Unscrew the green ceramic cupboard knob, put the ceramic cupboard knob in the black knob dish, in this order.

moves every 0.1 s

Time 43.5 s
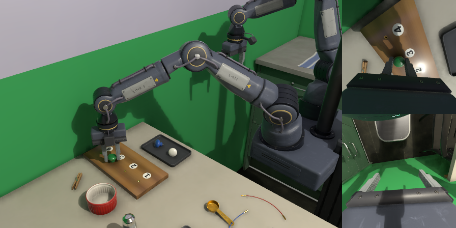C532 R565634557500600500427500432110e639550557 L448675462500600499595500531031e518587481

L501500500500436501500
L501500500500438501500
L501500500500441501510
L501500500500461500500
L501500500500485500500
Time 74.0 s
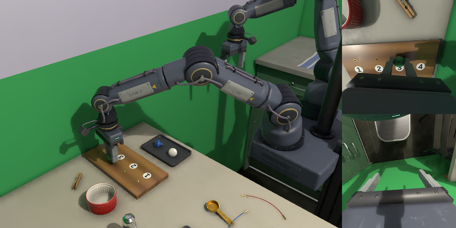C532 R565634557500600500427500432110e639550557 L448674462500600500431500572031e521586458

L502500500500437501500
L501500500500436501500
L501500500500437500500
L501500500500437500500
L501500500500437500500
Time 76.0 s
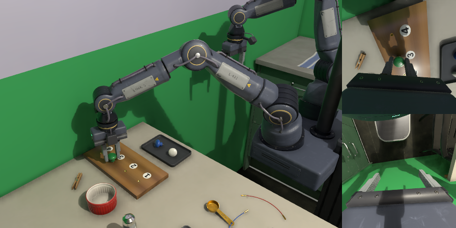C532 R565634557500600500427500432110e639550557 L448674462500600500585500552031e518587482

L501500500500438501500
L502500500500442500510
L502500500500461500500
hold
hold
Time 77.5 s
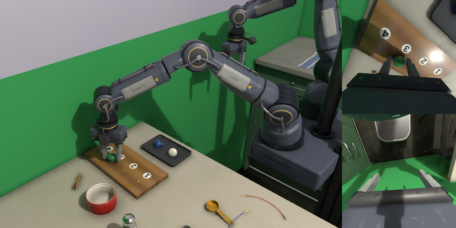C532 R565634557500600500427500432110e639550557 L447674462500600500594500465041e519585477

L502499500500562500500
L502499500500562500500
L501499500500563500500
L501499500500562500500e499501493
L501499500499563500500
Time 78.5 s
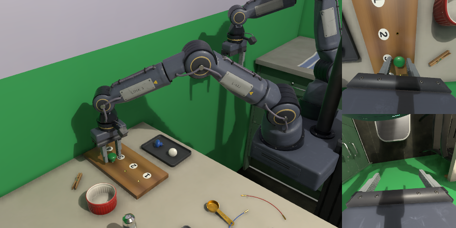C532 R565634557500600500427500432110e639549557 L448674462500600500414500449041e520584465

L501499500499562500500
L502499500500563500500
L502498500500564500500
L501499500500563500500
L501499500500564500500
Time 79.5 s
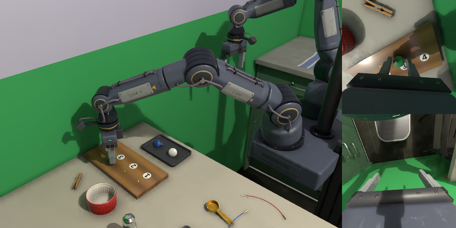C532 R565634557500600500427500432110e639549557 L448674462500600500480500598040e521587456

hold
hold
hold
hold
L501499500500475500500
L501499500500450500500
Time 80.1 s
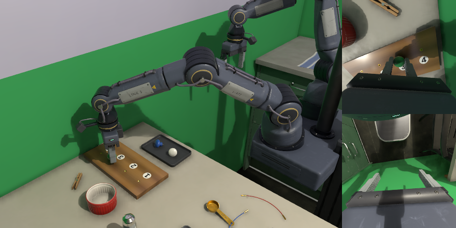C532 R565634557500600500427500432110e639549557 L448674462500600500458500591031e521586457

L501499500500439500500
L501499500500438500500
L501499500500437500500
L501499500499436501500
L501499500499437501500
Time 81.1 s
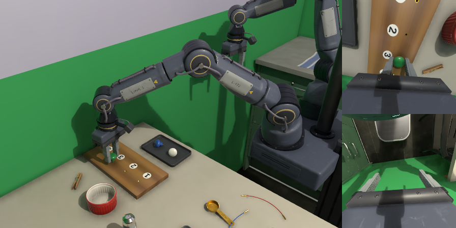C532 R565634557500600500427500432110e639549557 L448674462499600500454499411031e520584468

L502499500500437500500
L502499500500436500500
L502500500500436500500
L502500500501436500500
L502500500501436500500
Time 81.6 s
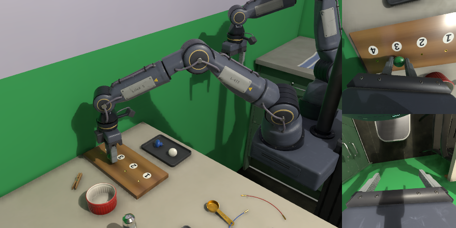C532 R565634557500600500427500432110e639549557 L448674462500600500552500414031e519585474

L502500500500437500500
L501500500500438500500
L501500500500437501500
L501500500500437501500
L501500500500437500500
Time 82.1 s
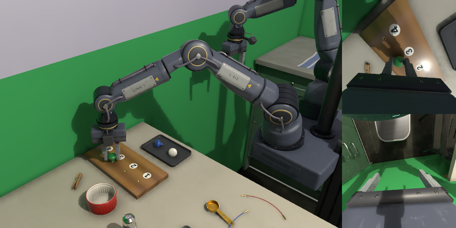C532 R565634557500600500427500432110e639549557 L448674462500600500598500520031e519586479

L501500500500437500500
L501500500500437501500
L501500500500438501500
L501500500500441501510e497508514
L501500500499461500500
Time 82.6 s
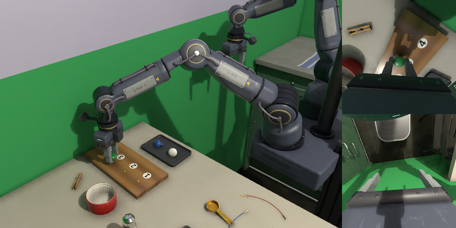C532 R565634557500600500427500432110e639549557 L448674462500600500529500596033e518589485

hold
L501499500
L502498500500504501500
L502498500500525500500
L501499500500548500500
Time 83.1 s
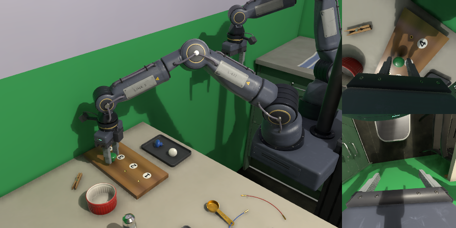C532 R565634557500600500427500432110e639550557 L448674462500600499545500589041e518589486

L501498499500561500500
L502497499500563500500
L502498500500563500500
L501498500500564500500
L501499500500563500500
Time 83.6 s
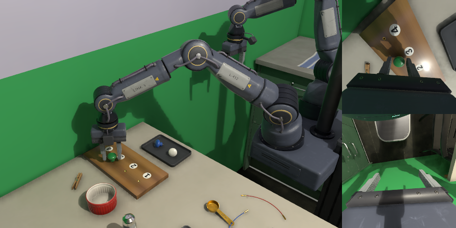C532 R565634557500600500427500432110e639550557 L448674462500600500600500498041e519586480

L501498500500563500500
L502499500500563500500
L502499500499562500500
L502499500499564500500
L501498500500564500500
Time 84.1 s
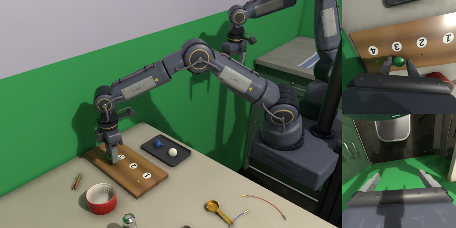C532 R565634557500600500427500432110e639550557 L448674462499600499541500409041e520584474

L501499500500562499500
L501499500500562499500
L502499500500562500500
L501498500500564500500
L502499500500564500500
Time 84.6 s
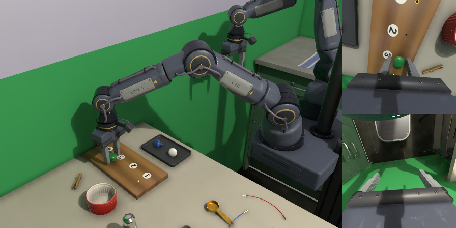C532 R565634557500600500427500432110e639550557 L448674462500600500435500424041e520585467

L501499500500563500500
L501499499500562500500
L501498500500562500500
L502498500500563500500
L502498500500562501500
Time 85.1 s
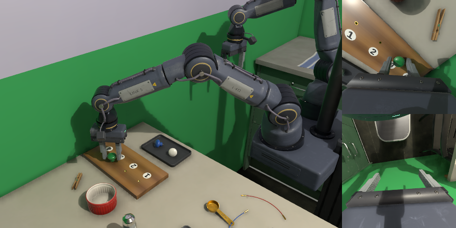C532 R565634557500600500427500432110e639550557 L448674462500600500403500525041e520585462

L502499500500563500500
L501499500500562500500
L501500500500563500500
L501499500500560500485
L502499500500538500500
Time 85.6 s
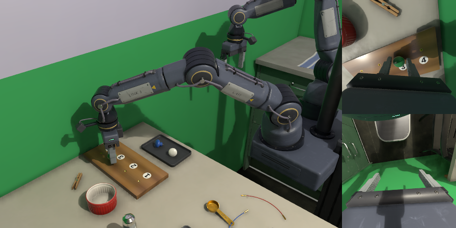C532 R565634557500600500427500432110e639550557 L448674462500600500475500597041e521587456

hold
hold
L501498500500500500500
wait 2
L501498500500500501500
hold
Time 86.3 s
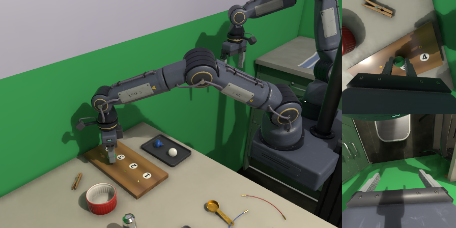C532 R565634557500600500427500432110e639550557 L448674462500600500480500598031e521587456

hold
L501499500500475500500
L501499500500450500500
L501499500500438501500
L501499500500437501500
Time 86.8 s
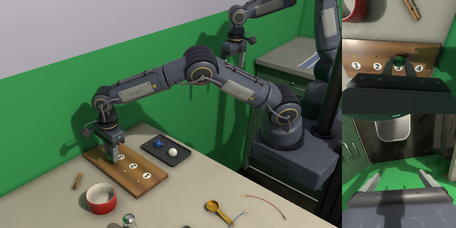C532 R565634557500600500427500432110e639550557 L448674462500600500423500564031e521586458

L502499500500438500500
L502499500500437500500
L502499500500437500500
L502499500500437501500
L502499500500437501500
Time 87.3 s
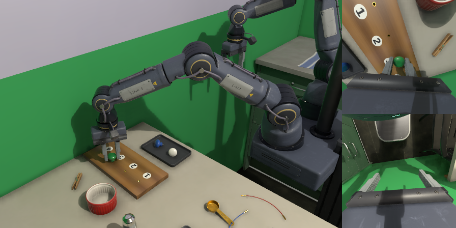C532 R565634557500600500427500432110e639550557 L448674462500600500409499459031e520585464

L502499500500437500500
L501499500500437500500
L501499500500437500500
L501499500500438501500
L501499500500436501500
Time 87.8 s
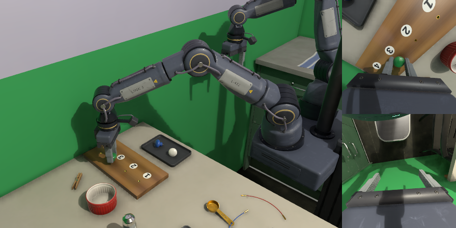C532 R565634557500600500427500432110e639550557 L448674462500600500498500400031e520585470

L501499500500436501500e498502515
L501499500500437500500
L501499500500437500500
L501499500500436501500
L501499500500436501500
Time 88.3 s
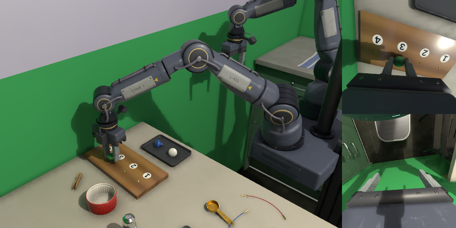C532 R565634557500600500427500432110e639550557 L448674462500600499589500454031e519586476

L502499500500436501500
L502499500500437501500
L501499500500438501500
L501499500500437501500
L501499500500436501500
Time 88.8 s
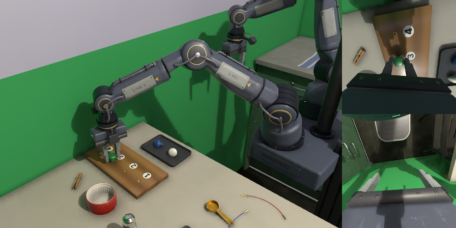C532 R565634557500600500427500432110e639550557 L448674462500600500579500561031e518587482

L501500500500437501500
L501500500500441501510
L501499500500463500500
L501500500500485500500
hold
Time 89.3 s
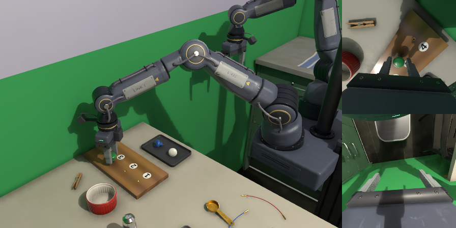C532 R565634557500600500427500432110e639550557 L447674462500600500523500597041e518589486

L502499500499504501500
L502498500499525500500
L502498500500548500500
L501498499500562500500
L501498499500563500500
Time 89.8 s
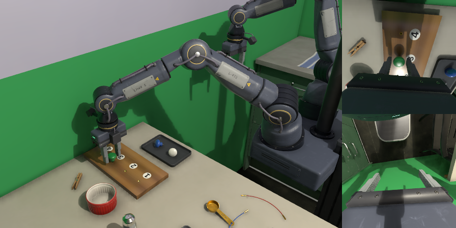C532 R565634557500600500427500432110e639550557 L448674462500600500579501561041e518587483

L501498500500564500500e500498491
L502498500500563500500
L502498501500563500500
L502498500500563500500
L501499499500562500500
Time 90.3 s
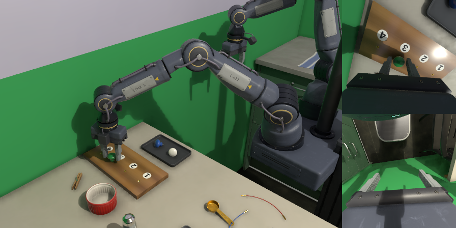C532 R565634557500600500427500432110e639549557 L448674462499600500594500466041e519585477

L501499500499563500500
L501499500499563500500
L502498500500563499500
L502499500500563499500
L501499500500563500500
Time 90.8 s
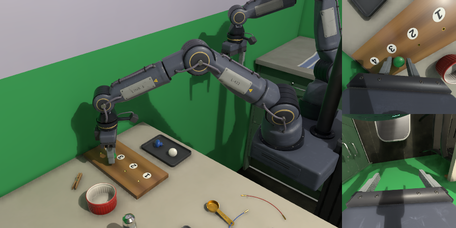C532 R565634557500600500427500432110e639550557 L448674462500600500498500400041e520585471

L501499500500562500500
L502499500500563500500
L502499500500563500500
L501498500500563500500
L501498500500563500500
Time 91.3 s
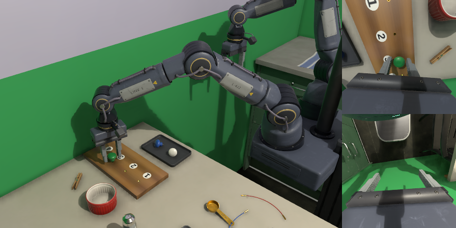C532 R565634557500600500427500432110e639550557 L448674462500600500409500458041e520585465

L501499500500564500500
L502499500500564500500
L501499500500562500500
L501498500500562500500
L502499500500562500500
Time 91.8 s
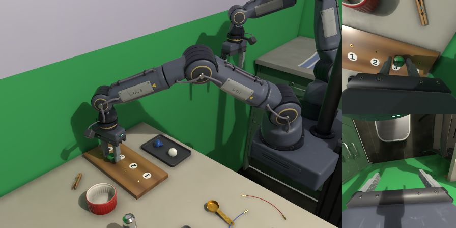C532 R565634557500600500427500432110e639550557 L447674462500600500423500564041e521586460

L502499500500562500500
L501499500500559500485
L501499500500539500500
hold
L502498500500502501500
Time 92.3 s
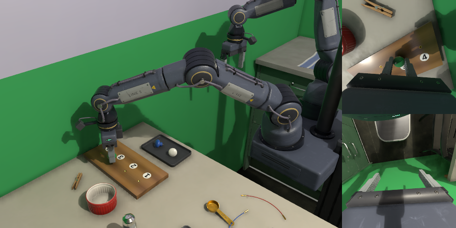C532 R565634557500600500427500432110e639550557 L448674462500600500480500598031e521587456

hold
hold
hold
hold
L501499500500475500500
L501499500500450500500
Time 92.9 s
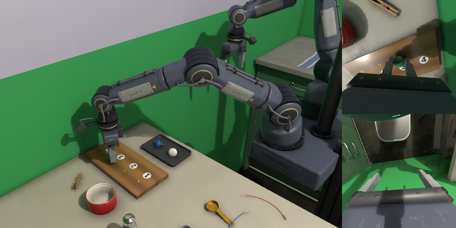C532 R565634557500600500427500432110e639549557 L448674462500600500458500591031e521586456

L501499500500438500500
L501499500500438501500
L501499500500436501500
L501499500500437501500
L501499500500437500500
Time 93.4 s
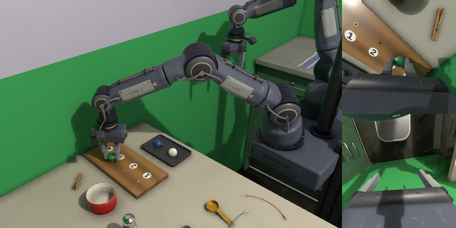C532 R565634557500600500427500432110e639550557 L448674462500600499401500515031e520585462

L501499500500436501500
L501499500500436501500
L501499500500436501500
L502499500500436501500
L501499500500437501500
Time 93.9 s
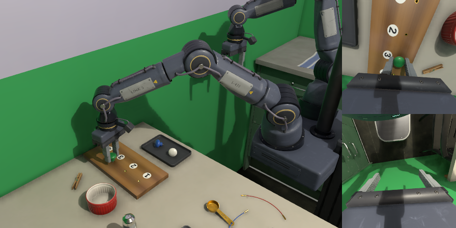C532 R565634557500600500427500432110e639550557 L448674462500600500455500411031e520584467

L502499500500437500500
L502499500500438500500
L502499500500437500500
L501499500500438501500
L501499500500438501500
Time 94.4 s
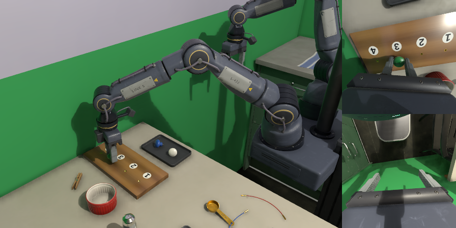C532 R565634557500600500427500432110e639549557 L448674462500600499560500420031e520585473

L501499500500436501500
L501499500500437500500e497506515
L501499500501437501500
L501499500500436501500
L501499500500436501500
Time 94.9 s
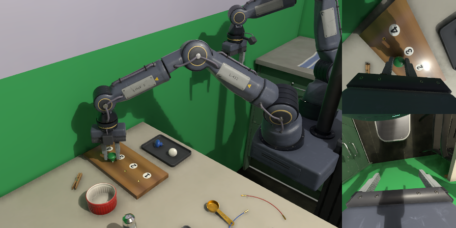C532 R565634557500600500427500432110e639550557 L448674462500600500598500521031e519586480

L502499500500436501500
L501499500500438501500
L501499500500436500500
L501499500500440500500
L501498500500462500500
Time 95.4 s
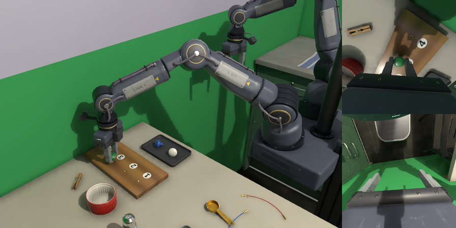C532 R565634557500600500427500432110e639550557 L447674462500600500529500596031e518589485

L502497500
L502495500
L502495500
L501496500
hold
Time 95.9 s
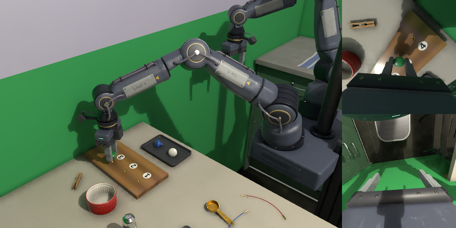C532 R565634557500600500427500432110e639550557 L448672462500600500524500597031e518588486

hold
hold
L502493500
L504487500500501501500
L508480503501511506500
L514477506504521511500
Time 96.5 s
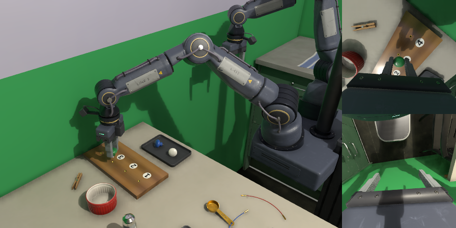C532 R565634557500600500427500432110e639550557 L449667463495600501534500594031e521584486

L520477509507530514500
L525482510508533514500
L528487513510535514500
L531491514512535513500
L532494514514534510500
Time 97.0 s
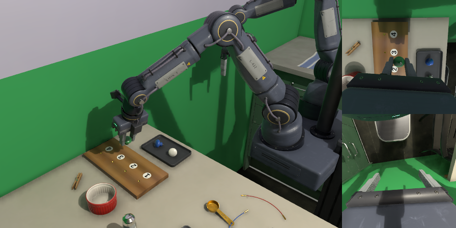C532 R565634557500600500427500432110e639550557 L461661468479595524576501564031e537564474

L533497514515535509500
L534499515517535507500
L535502514517535505500
L536505514518536503500
L535508512518535501500
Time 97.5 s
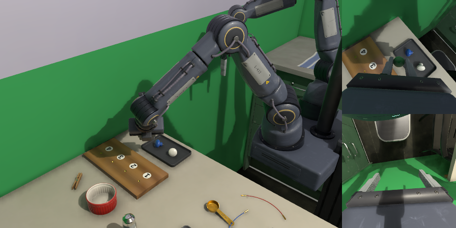C532 R565634557500600500427500432110e639550557 L479662476498579561600501502031e539564462

L531511510517532498500
L525513507514527497500
L516512504509518498500
L509510501505511499500
L505506500
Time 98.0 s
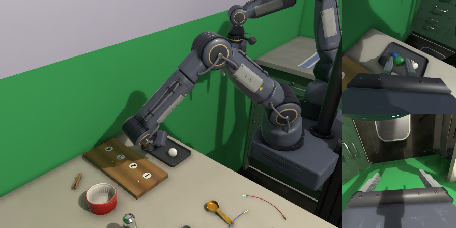C532 R565634557500600500427500432110e639550557 L488668479524567570594501467031e529575458

L502503500
L501500500500500500500
L501499500
hold
hold
L501505500
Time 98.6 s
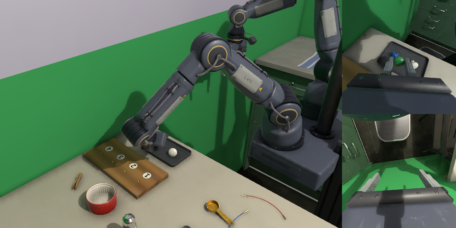C532 R565634557500600500427500432110e639550557 L488668479525567570594500467031e528576458

L501511500
L501516500
L501515500501500500500
L502513500
L502511500
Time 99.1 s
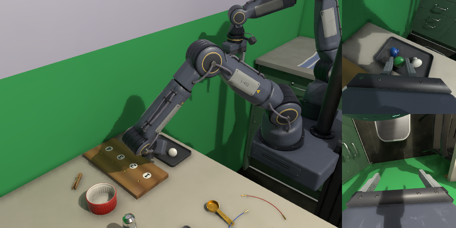C532 R565634557500600500427500432110e639550557 L488676479525566571594500467031e525580458

L501507500
L501504500
hold
hold
hold
L501500500500500500510
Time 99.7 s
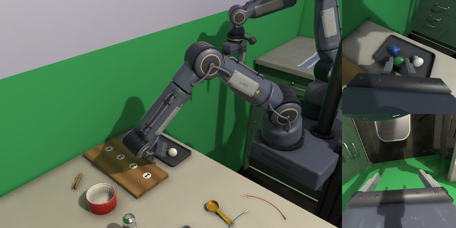C532 R565634557500600500427500432110e639550557 L488678479525566571594500467031e524582458

L501500500500500500507
hold
hold
hold
L502498500
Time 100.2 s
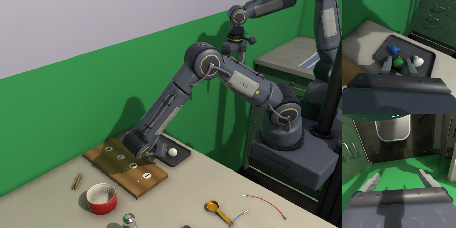C532 R565634557500600500427500432110e639550557 L488678479525566571594500467038e523582458

L502495500
L501491500
L501483499499500500500
L501472498
L500465496494500502538
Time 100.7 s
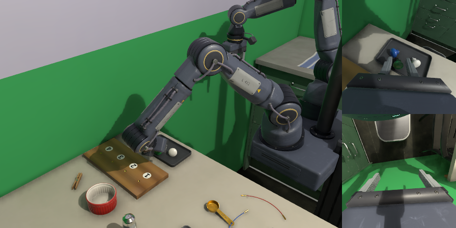C532 R565634557500600500427500432110e639550557 L488671478525566571594500467038e526578458

L499465493488500505500
L498467491483500506500
L498471490483500506500
L497475490485500505500
L498481491489500504500
